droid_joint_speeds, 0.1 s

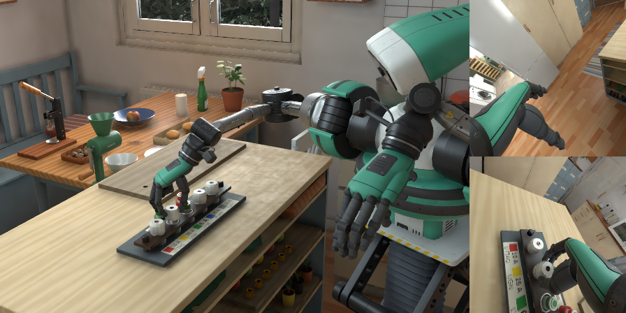R joints 122 110 -117 125 -123 65 -136, 404 -460 80, 0 0 -100, 93 -37 0, 30, tips 15 22 124, 24 66 126, 6 68 125, -10 43 56, -22 42 51. L joints 108 58 -68 122 79 -97 60, 443 171 298, 0 0 -100, -100 0 0, 96, tips 15 12 123, 21 -106 124, 4 -106 125, -13 -107 122, -28 -104 102. Torso joints 265. Base. Camera 1086 639 747, -59 -72 -38, -77 64 -2

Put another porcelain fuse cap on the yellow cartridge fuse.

[-0.14, -0.57, -0.03, 0.20, -0.87, 1.16, 2.55, 0.84, 0.000, 0.000, 0.000, 0.000, 0.000, 0.000, 0.000, 0.000, 0.000, 0.000, 0.000, 0.000, 0.000, 0.000, 0.000, -0.01, 0.01, 0.00, -0.01, 0.00, 0.01, -0.01, 0.00, 0.000, 0.000, 0.000, 0.000, 0.000, 0.000, 0.000, 0.000, 0.000, 0.000, 0.000, 0.000, 0.000, 0.000, 0.000, 0.000, 0.000, 0.000, 0.00]
